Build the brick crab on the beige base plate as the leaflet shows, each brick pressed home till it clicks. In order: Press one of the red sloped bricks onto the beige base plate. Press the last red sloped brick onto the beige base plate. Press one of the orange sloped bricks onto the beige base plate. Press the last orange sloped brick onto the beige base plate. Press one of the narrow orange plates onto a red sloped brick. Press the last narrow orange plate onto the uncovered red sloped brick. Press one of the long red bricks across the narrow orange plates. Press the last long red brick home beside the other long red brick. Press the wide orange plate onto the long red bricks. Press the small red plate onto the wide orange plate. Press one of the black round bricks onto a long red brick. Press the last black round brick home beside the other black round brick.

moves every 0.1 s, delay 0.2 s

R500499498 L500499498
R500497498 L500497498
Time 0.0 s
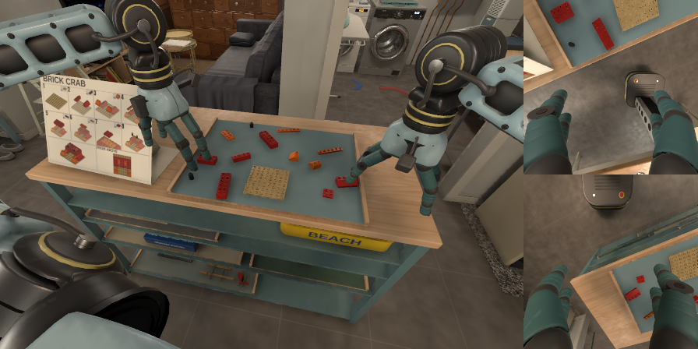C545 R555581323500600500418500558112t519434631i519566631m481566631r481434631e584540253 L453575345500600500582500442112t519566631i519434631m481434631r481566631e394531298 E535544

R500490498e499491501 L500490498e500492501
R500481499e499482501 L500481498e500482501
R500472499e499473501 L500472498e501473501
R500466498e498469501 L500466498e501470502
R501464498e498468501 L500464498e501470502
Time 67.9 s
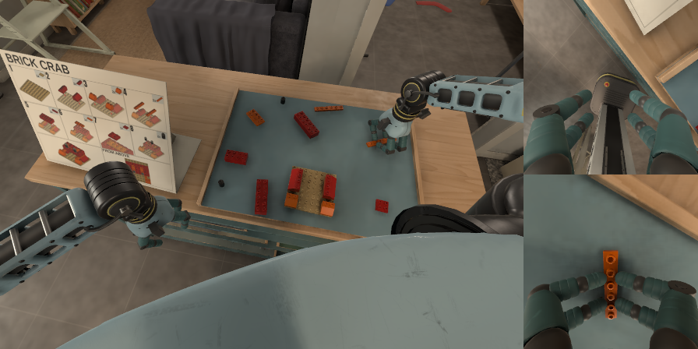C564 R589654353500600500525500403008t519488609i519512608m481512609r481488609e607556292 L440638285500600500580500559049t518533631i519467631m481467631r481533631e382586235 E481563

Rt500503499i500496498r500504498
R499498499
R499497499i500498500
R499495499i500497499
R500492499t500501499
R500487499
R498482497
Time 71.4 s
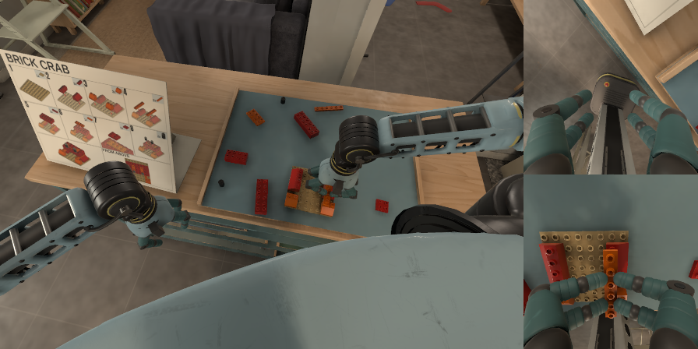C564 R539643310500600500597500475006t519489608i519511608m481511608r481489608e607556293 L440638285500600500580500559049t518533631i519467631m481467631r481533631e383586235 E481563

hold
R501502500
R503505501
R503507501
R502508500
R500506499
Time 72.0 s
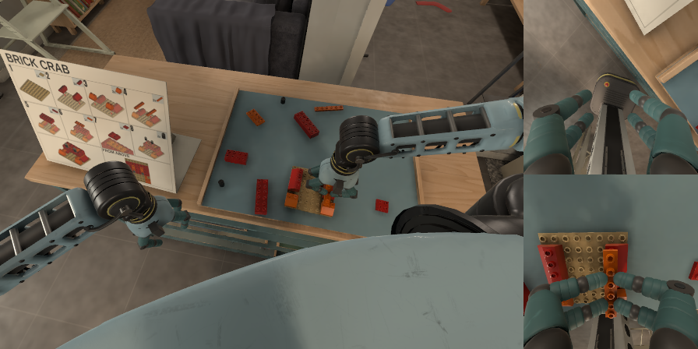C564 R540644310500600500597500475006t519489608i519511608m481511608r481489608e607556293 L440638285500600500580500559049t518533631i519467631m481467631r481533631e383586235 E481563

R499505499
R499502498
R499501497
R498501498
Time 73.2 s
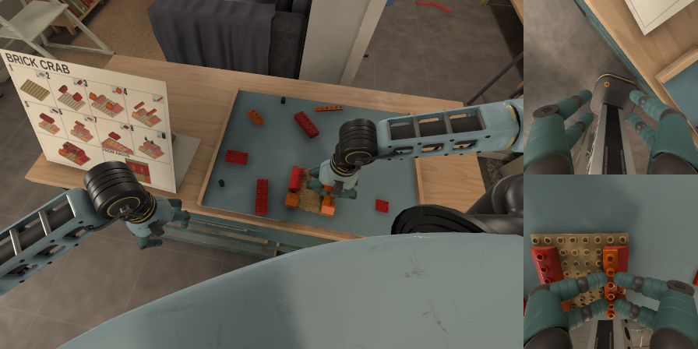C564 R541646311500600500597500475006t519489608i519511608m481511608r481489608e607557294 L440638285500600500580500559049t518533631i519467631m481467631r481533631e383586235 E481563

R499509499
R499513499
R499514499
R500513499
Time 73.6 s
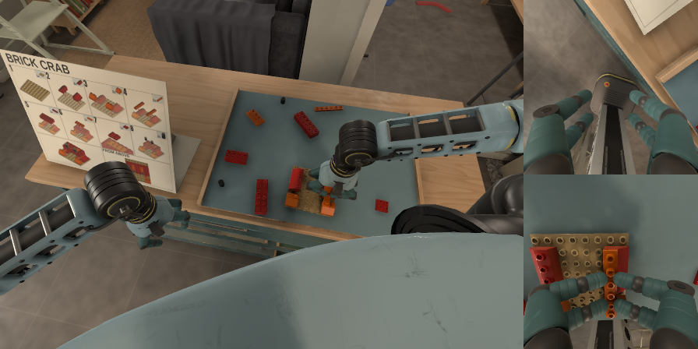C564 R540647311500600500597500475006t519489608i519511608m481511608r481489608e606557294 L440638285500600500580500559049t518533631i519467631m481467631r481533631e383586235 E481563

R500511499
R500505499
R500500499
R500499499
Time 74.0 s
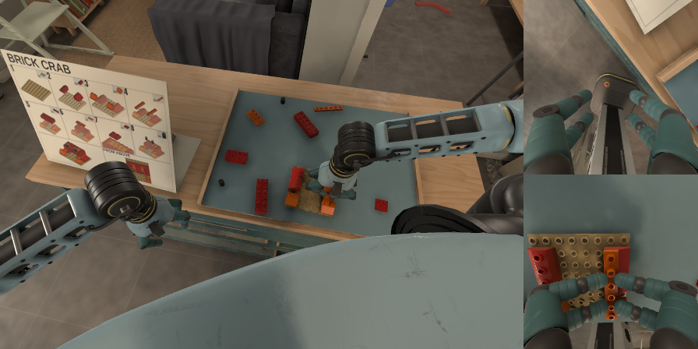C563 R540648311500600501597500475006t519489606i519512606m481512606r481489606e606557295 L440638285500600500580500559049t518533631i519467631m481467631r481533631e383586236 E481563

R500499499
hold
hold
hold
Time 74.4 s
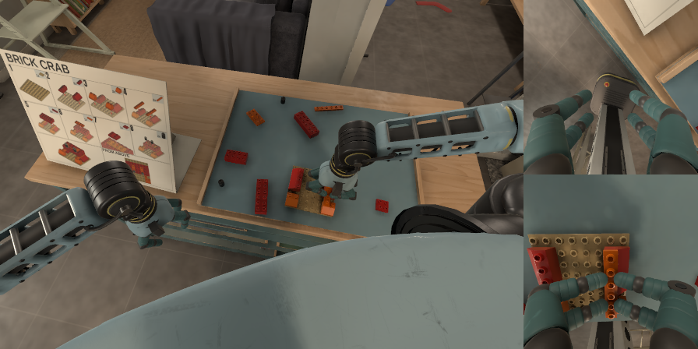C564 R540647311500600500597500475006t519489608i519511608m481511608r481489608e606557294 L440638285500600500580500559049t518533631i519467631m481467631r481533631e383586235 E481563

R499500499i500499499m500499499r500502499 L499500498
R499499499t500500499i500500499m500500499r500500499 L497500498
Rt500498500i500502500m500502500r500498500
Rt500495500i500505500m500505500r500495500
R500498499t500491501i500509501m500509501r500490501
R500496500t500492501m500508501
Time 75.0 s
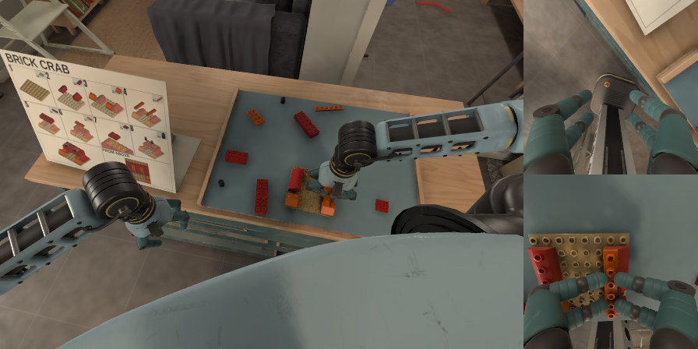C564 R540647310500600500597500475006t519489607i519511607m481511607r481489608e606557294 L440638284500600500580500559049t518533631i519467631m481467631r481533631e382586234 E481563

R501492502500501500500t500494501i500506501m500506501
R501487506500503500500
R504483520500509500500
R507481536500517500500
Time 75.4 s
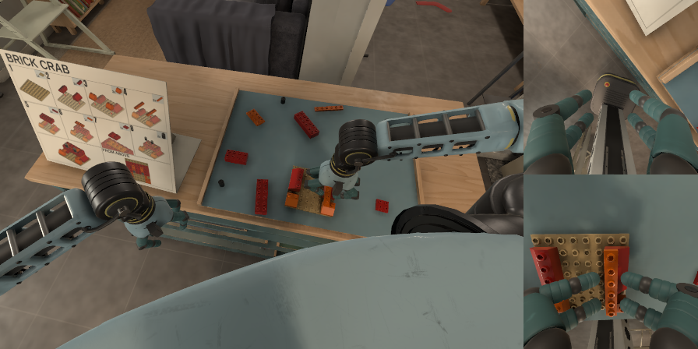C564 R540646311500600500597500475023t519480609i519519609m481520609r481480609e607557294 L440638284500600500580500559049t518533631i519467631m481467631r481533631e382586234 E481563

R511485556500526500500i500501500m500501500
R513490569500533500500 L500500499
R514495577500538500500
R514497580501540500500e479501526
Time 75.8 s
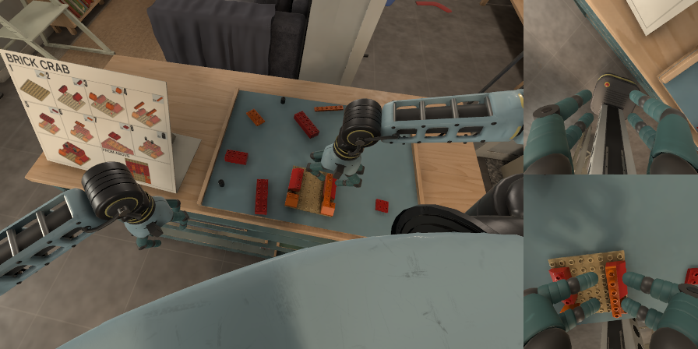C564 R542641320500600500592500460026t519479609i519521609m481521609r481479609e607555293 L440638284500600500580500559049t518533631i519467631m481467631r481533631e382586234 E481563

R515498580501540500500e476501528
R515499580501540499500e471503530
R515499580501540499500e466505532
R514499579501540499500e460507533
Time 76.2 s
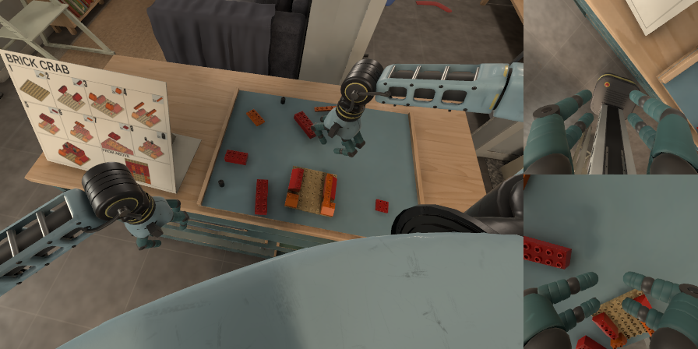C564 R547640345500600499567499426026t519479609i519521609m481521609r481479609e602555300 L440638284500600500580500559049t518533631i519467631m481467631r481533631e382586234 E481563

R513499573502537500500
R512499565502533500500
R510499549502525499500
R507500535502518499500
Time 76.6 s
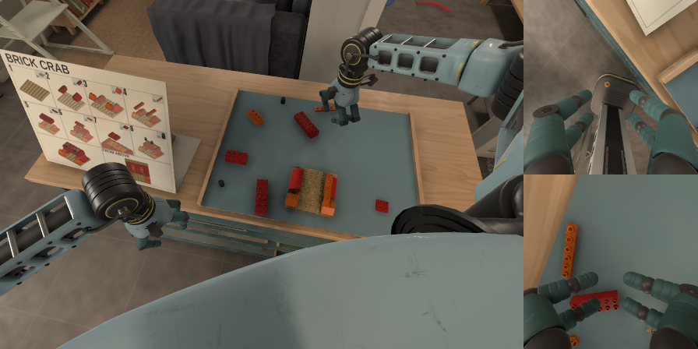C564 R552640371500600498529498404026t519479609i519521609m481521609r481479609e590557311 L440638284500600500580500559049t518533631i519467631m481467631r481533631e382586234 E481563

R503499519502510499500
R501500509
R500500502501502499500
hold
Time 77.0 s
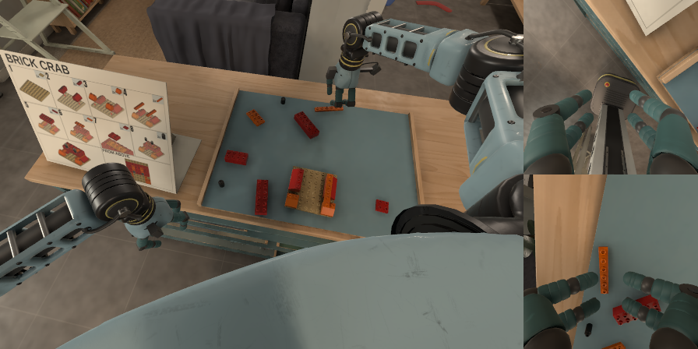C564 R555640385499600499506499400026t519479609i519521609m481521609r481479609e580560316 L440638284500600500580500559049t518533631i519467631m481467631r481533631e382586233 E481563

hold
hold
R497505501500499500500t500499500r500499500
R495512502
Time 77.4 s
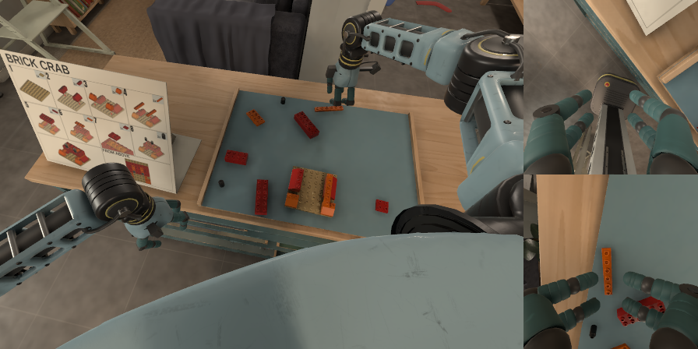C564 R555640386500600500504500400026t519479609i519521609m481521609r481479609e579560317 L440638284500600500580500559049t518533631i519467631m481467631r481533631e382586234 E481563

R494517503500498500500
R494519502
R496518501
R497517499
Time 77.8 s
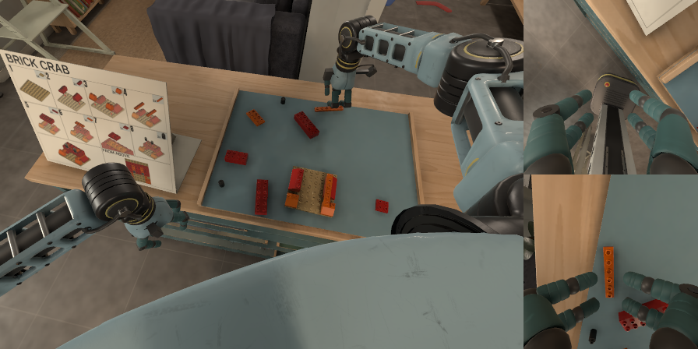C564 R554644387500600499505499400027t519478609i519521609m481521609r481478609e576562318 L440638284500600500580500559049t518533631i519467631m481467631r481533631e382586234 E481563

R498516499
R499515499
R500513499
R500510499501500500500
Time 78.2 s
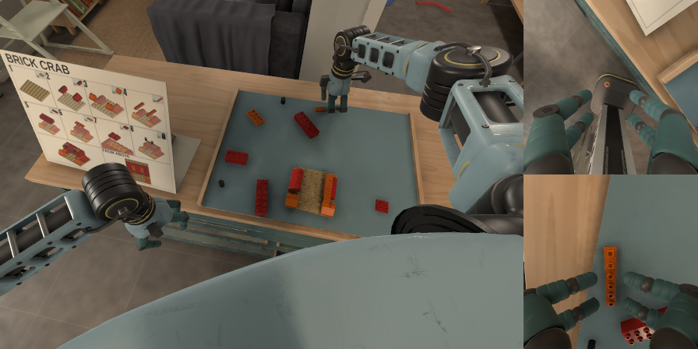C564 R553650387500600499506499400027t519478609i519521609m481521609r481478609e572565318 L440638284500600500580500559049t518533631i519467631m481467631r481533631e382586234 E481563

R500508498
R500505498
hold
R500501499
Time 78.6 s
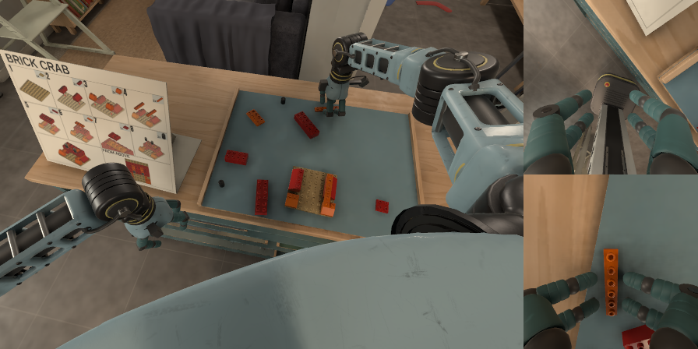C564 R553653387500600500506500400027t519478609i519521609m481521609r481478609e570567318 L440639284500600500580500559049t518533631i519467631m481467631r481533631e382586234 E481563

hold
hold
hold
hold
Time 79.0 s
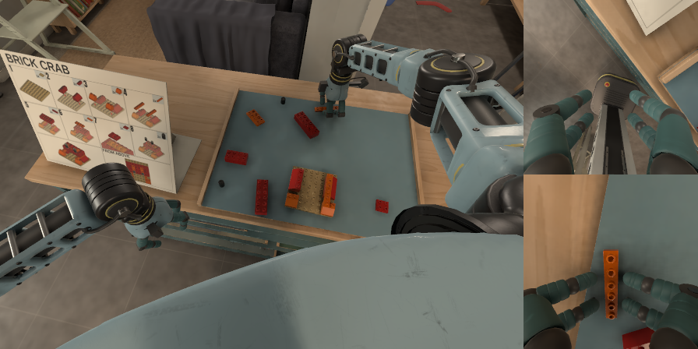C564 R553654387500600500506500400027t519478609i519521609m481521609r481478609e570568318 L440639284500600500580500559049t518533631i519467631m481467631r481533631e382586234 E481563

hold
R499498498
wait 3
R501499498t500505500i500495500m500495500r500505500 L500500499501499500500
hold
Rt500505500
Rt500505500i500495500m500495500r500505500 L500499499
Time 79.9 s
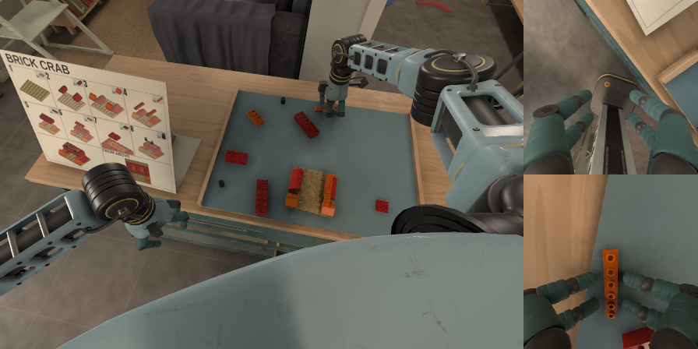C564 R553654387500600500506500400026t519479609i519521609m481521609r481479609e570568318 L440639284500600500580500560049t518533631i519467631m481467631r481533631e382586234 E481563

Rt500505500i500495500m500495500r500505500
Rt500505500
Rt500505500i500495500m500495500r500505500
Rt500505500i500495500m500495500r500505500
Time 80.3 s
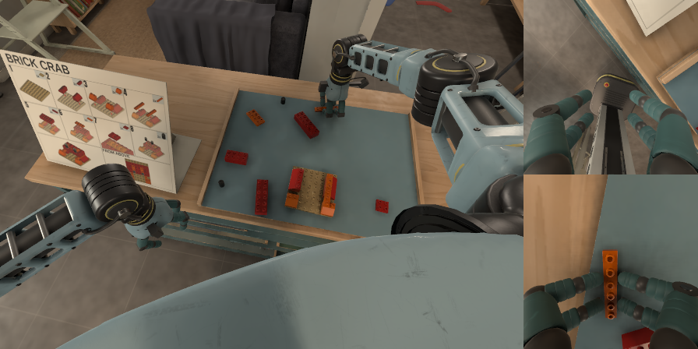C564 R553654387500600500506500400013t519485609i519515609m481515609r481485609e570568318 L440638284500600500580500560049t518533631i519467631m481467631r481533631e382586233 E481563

Rt500499500i500501500m500501500
Rt500501499i500499499m500499499r500501499
Rt500502498i500497497m500497497r500502498
R501500498
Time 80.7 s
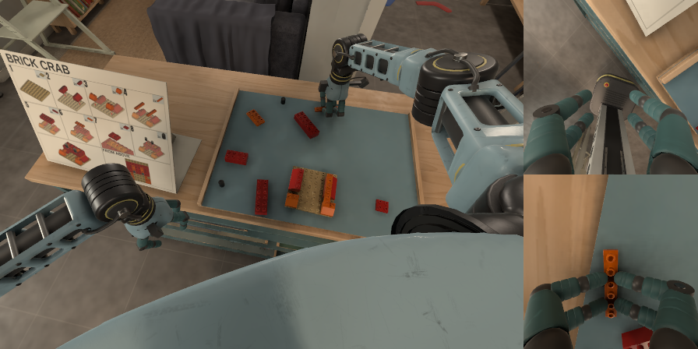C564 R553654387500600500506500400006t519489609i519511609m481511609r481489609e570568319 L440638284500600501580500560049t518533631i519467631m481467631r481533631e382586234 E481563

R501498498i500496498m500496498
R501497499
R500494499r500503498
R500492499
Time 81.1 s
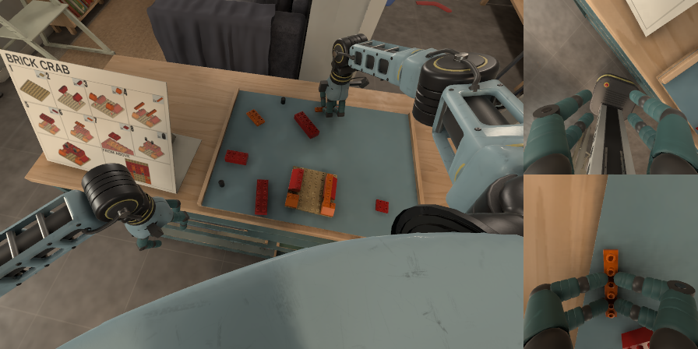C564 R553654387500600500506500400006t519489608i519511608m481511608r481489608e571568318 L440638284500600500580500560049t518533631i519467631m481467631r481533631e382586233 E481563

R499487498
R499483496500499500500
R496474489500496500500
R491468478500492500500
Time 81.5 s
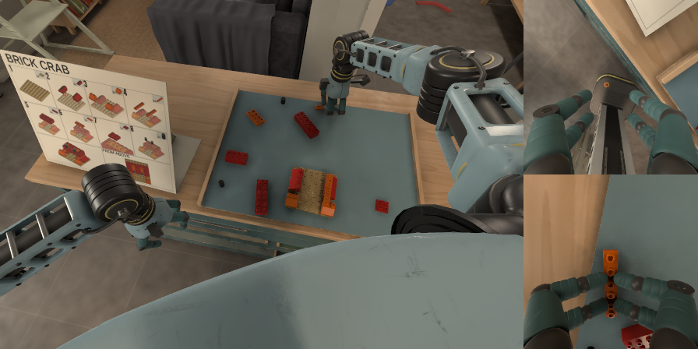C564 R553651387500600500506500400006t519489608i519511608m481511608r481489608e572567318 L440638284500600500580500560049t518533631i519467631m481467631r481533631e382586233 E481563

R483468460500483500500
R476474443500474500500
R471484431499466500500
R469492426499463500500
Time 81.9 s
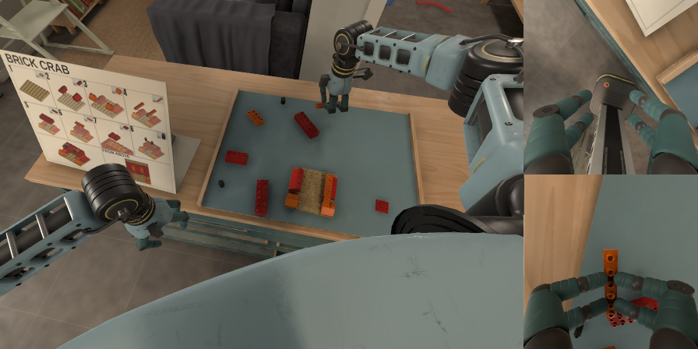C564 R550642380500600501517501401006t519489608i519511608m481511608r481489608e581561316 L440638284500600500580500560049t518533631i519467631m481467631r481533631e382586233 E481563

R467497424499461500500
R467499423499461500500e516496488
R467500423498461500500e511495492
R467500423498461501500
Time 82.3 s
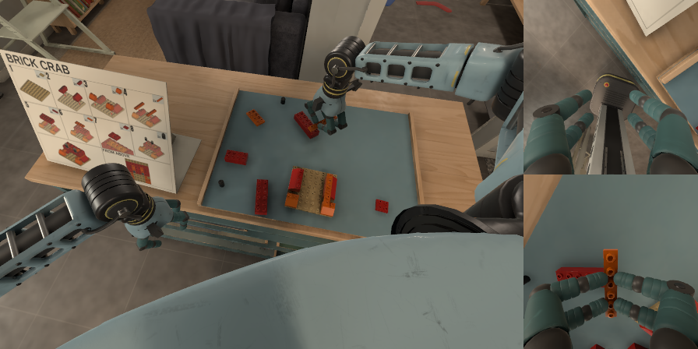C564 R540639357501600502554501416006t519489608i519511608m481511608r481489608e592557309 L440638284500600500580500560049t518533631i519467631m481467631r481533631e382586234 E481563

R467500423498461501500
R468500425499461500500
R471501432499465500500
R475502442499471500500
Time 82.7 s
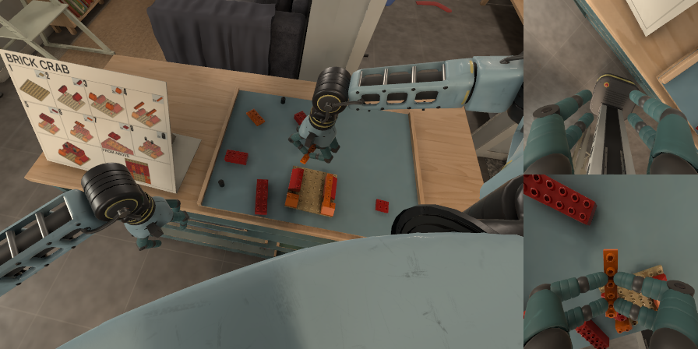C564 R529639333500600501584501446006t519489608i519511608m481511608r481489608e595556307 L440638284500600500580500560049t518533631i519467631m481467631r481533631e382586234 E481563

R483506460499481500500
R491510477 L500500499
R496509490
hold
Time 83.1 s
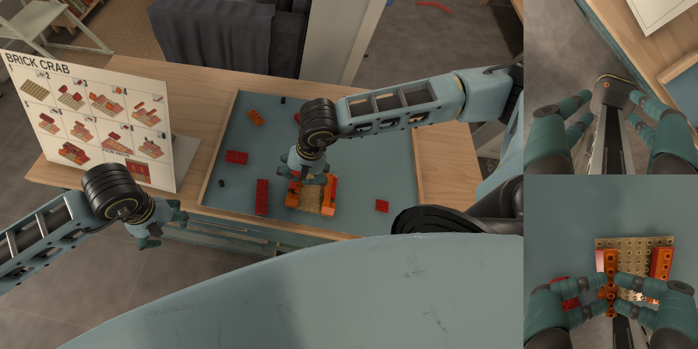C564 R522640316500600501597500474006t519489608i519511608m481511608r481489608e593558309 L440638284500600500580500560049t518533631i519467631m481467631r481533631e382586234 E481563

R500502498499500501500
hold
hold
hold
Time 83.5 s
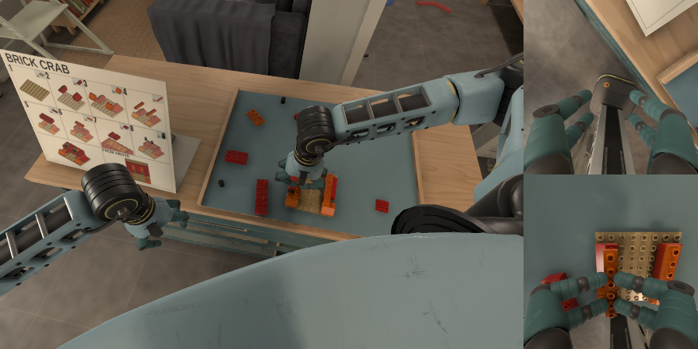C564 R521642315500600500597500476006t519489608i519511608m481511608r481489608e592559309 L440638284500600500580500560049t518533631i519467631m481467631r481533631e382586234 E481563

hold
hold
hold
R500500500
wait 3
R501503500501500500500
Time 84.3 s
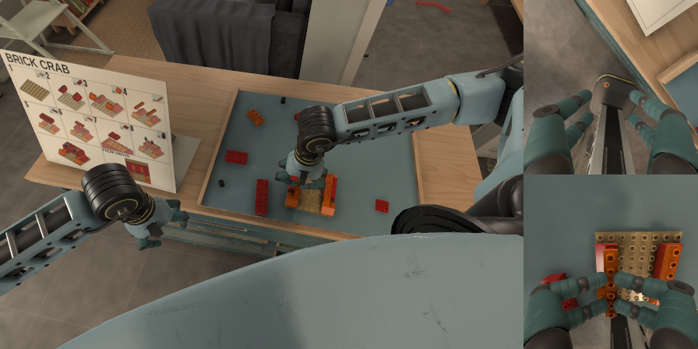C564 R521642315500600500597500475006t519489608i519511608m481511608r481489608e592559309 L440638284500600500580500560049t518533631i519467631m481467631r481533631e382586234 E481563

R501506500502501501500
R501509500
R501510500
R500508500
R500505499
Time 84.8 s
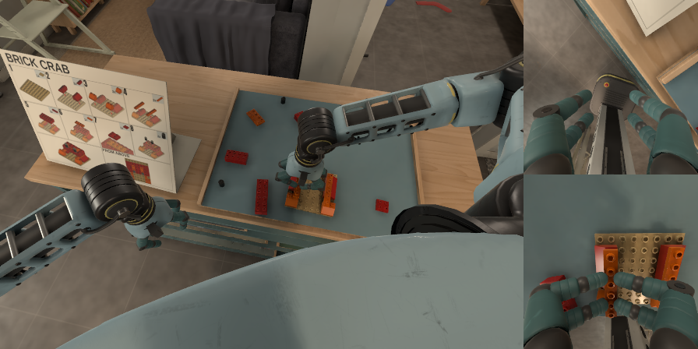C564 R521644315499600501597501475006t519489608i519511608m481511608r481489608e592560309 L440638284500600500580500560049t518533631i519467631m481467631r481533631e382586234 E481563

R500502498
R500501497
R501501498
R502501500
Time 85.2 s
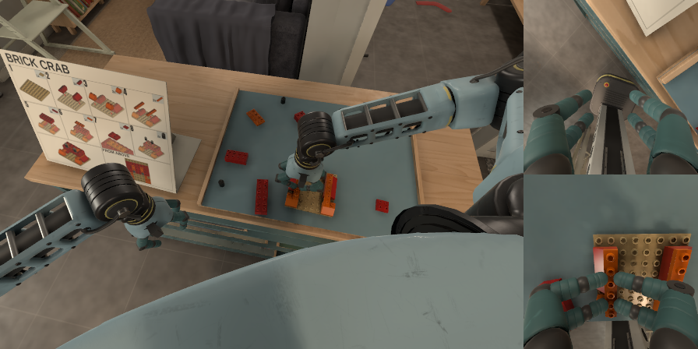C564 R521646316499600501597502475006t519489608i519511608m481511608r481489608e592560309 L440638284500600500580500560049t518533631i519467631m481467631r481533631e382586234 E481563

R502500501
R501500503
R498500502
R497500500
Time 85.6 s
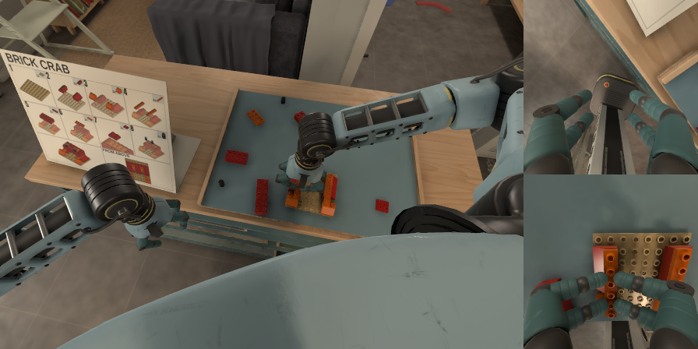C564 R521646315499600501597502475006t519489608i519511608m481511608r481489608e592560309 L440638284500600500580500560049t518533631i519467631m481467631r481533631e382586234 E481563

R498500498
R500501497
R501505497
R502509498
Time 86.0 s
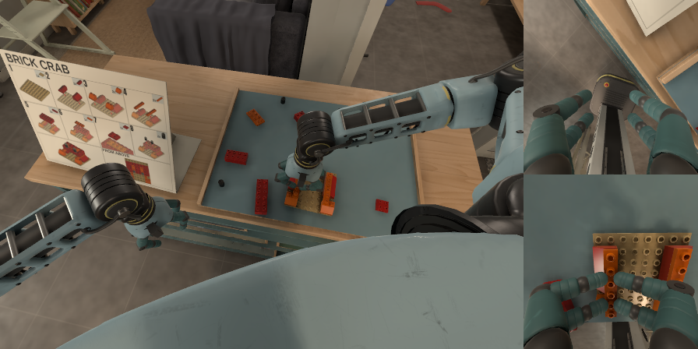C564 R521646316499600501597502475006t519489608i519511608m481511608r481489608e591561309 L440638284500600500580500560049t518533631i519467631m481467631r481533631e382586234 E481563

R502512498
R501514498
R501513498
R501511498
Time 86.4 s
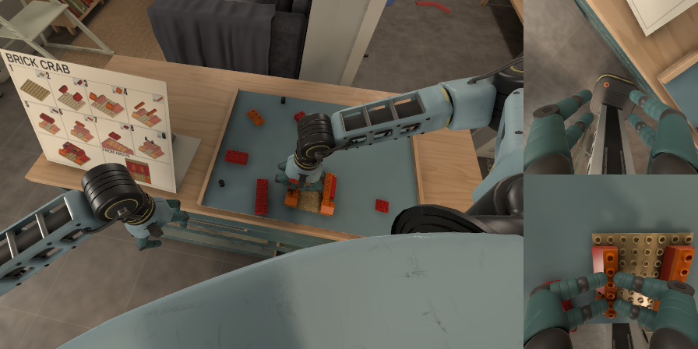C564 R521647316499600502597502475006t519489608i519511608m481511607r481489607e592561309 L440638284500600501580500560049t518533631i519467631m481467631r481533631e382586234 E481563

R502505498
R502500498
R502499498
R501499498
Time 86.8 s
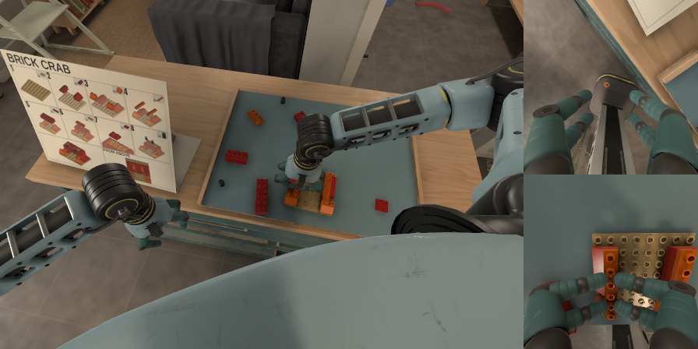C564 R521648317498600502597502475006t519489607i519511607m481511606r481489606e591561310 L440639285500600501580500560049t518533631i519467631m481467631r481533631e382586235 E481563

hold
hold
hold
hold
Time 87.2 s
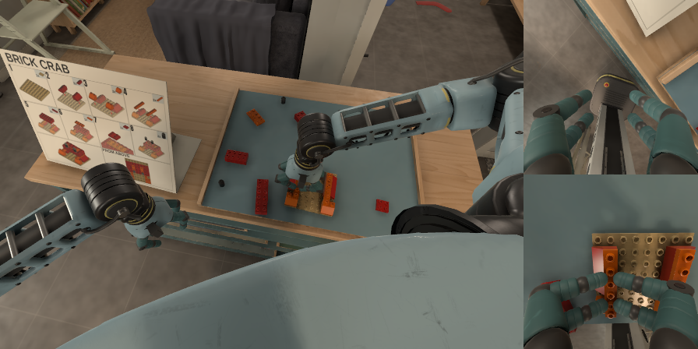C564 R521647316499600501597502475005t519489608i519511608m481511608r481489608e592561309 L440638284500600500580500560049t518533631i519467631m481467631r481533631e382586234 E481563

R501499499t500501499i500498499m500499499r500501499
Rt500500499i500500499m500500499r500500499
Rt500498500i500502500m500502500r500498500
R500498499t500495500i500505500m500505500r500495500
Rt500490501i500510501m500509501r500491501
R499496500m500509501r500492501
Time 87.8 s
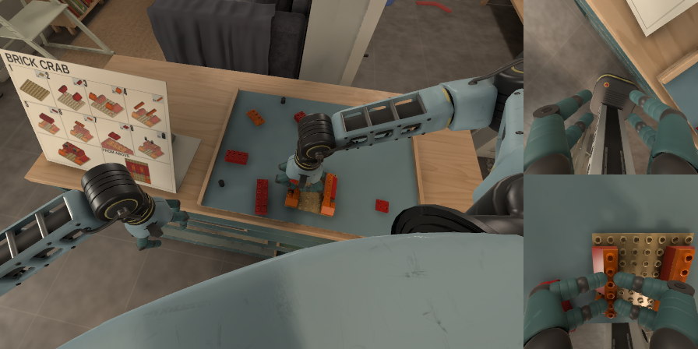C564 R521647315499600501597502475006t519489608i519511608m481511607r481489608e592561309 L440638284500600500580500560049t518533631i519467631m481467631r481533631e382586234 E481563

R499493500r500494501
R498487501500503500500e499493502
R492479505499510500500
R484472510498518501500i500501500r500499500
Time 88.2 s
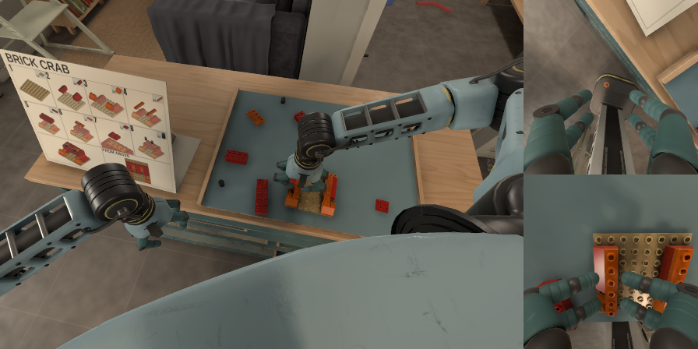C564 R521646316499600501597502475024t519479609i519520609m481520609r481481609e592561309 L440638284500600500580500560049t518533631i519467631m481467631r481533631e382586234 E481563

R476471515497528501500
R471476519496536502500
R469483520495541502500
R468489521495543503500
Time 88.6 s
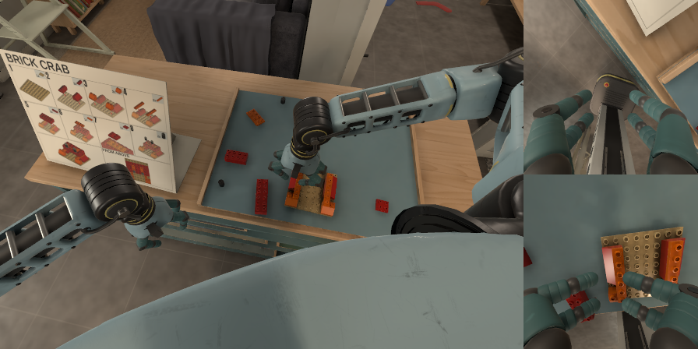C564 R517638319498600500591502459026t519479609i519521609m481521609r481479609e590558311 L440638284500600500580500560049t518533631i519467631m481467631r481533631e382586234 E481563

R471493519496540504500
R475496516497535504500e483501509
R482498512498527503500
R487498508499519502500
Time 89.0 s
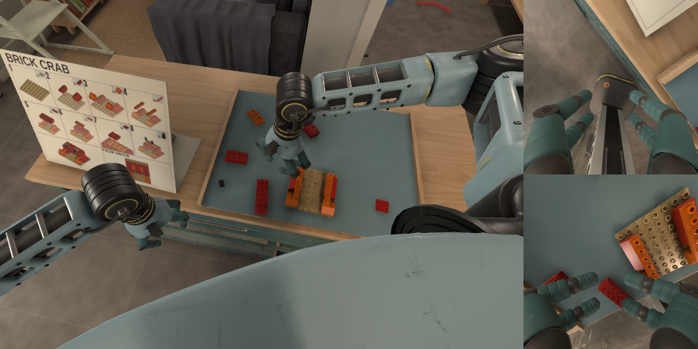C564 R507634325495600496564500423027t519479609i519522609m481521609r481479609e583559315 L440638284500600500580500560049t518533631i519467631m481467631r481533631e382586234 E481563

R492499504500511501500
hold
R499500500500502501500
hold
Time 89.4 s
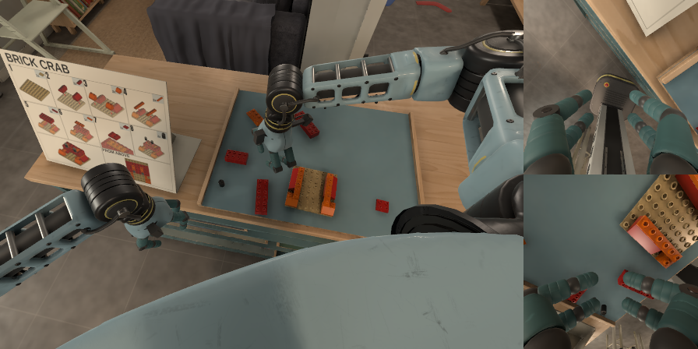C564 R502633329491600496542500409027t519479609i519522609m481521609r481479609e580559317 L440638284500600500580500560049t518533631i519467631m481467631r481533631e382586234 E481563

R501500499
hold
B500500497
B500500489
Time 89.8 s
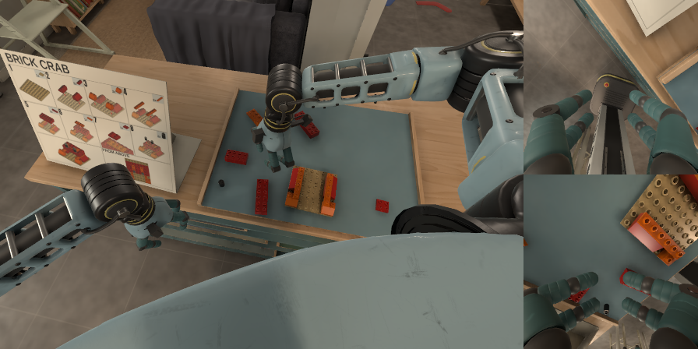C564 R502633329490599496540500408027t519479609i519522609m481521609r481479609e579559317 L440638284500600500580500560049t518533631i519467631m481467631r481533631e382586234 E481563

B500500477
B500500464
B500500453
B500500443
